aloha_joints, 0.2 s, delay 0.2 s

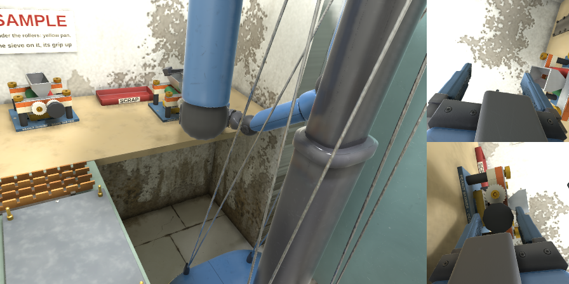R joints -23 -7 59 -6 37 -85, 488 -27 75, 89 45 0, 0 0 100, 64. L joints -28 -17 107 64 5 -150, 505 12 274, 92 -40 4, 1 -7 -100, 94. Torso joints 797. Base. Camera -438 544 572, 70 -50 -51, -52 -85 12
[-0.481, -0.291, 1.862, 1.112, 0.082, -2.623, 1.00, -0.403, -0.114, 1.036, -0.105, 0.651, -1.486, 0.68, 0.797, 0.000, 0.000, 0.000]

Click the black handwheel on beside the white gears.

[-0.485, -0.292, 1.867, 1.234, 0.086, -2.745, 1.00, -0.391, -0.232, 1.141, -0.121, 0.666, -1.474, 1.00, 0.797, 0.000, 0.000, 0.000]
